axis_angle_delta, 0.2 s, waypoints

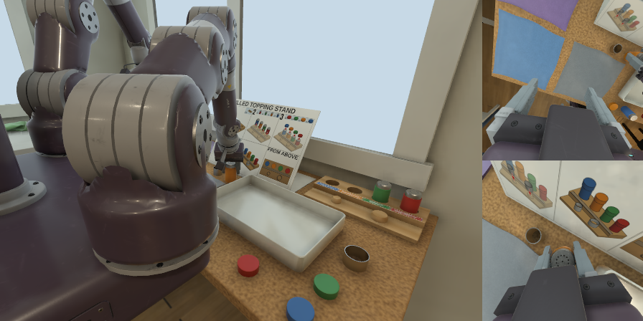R 510 178 44, 38 32 -87, 65 -76 0, 42. L 361 433 245, 8 2 -100, 18 -98 0, 94. Base. Camera -31 -401 393, 67 65 -37, 70 -71 2

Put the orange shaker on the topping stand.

right position: -0.2 -0.1 2.1; rotation: 0.70 -0.71 -0.01 0.6; gripper: 3.6
left position: 0.0 0.0 0.0
base: 0.0 0.0 0.0
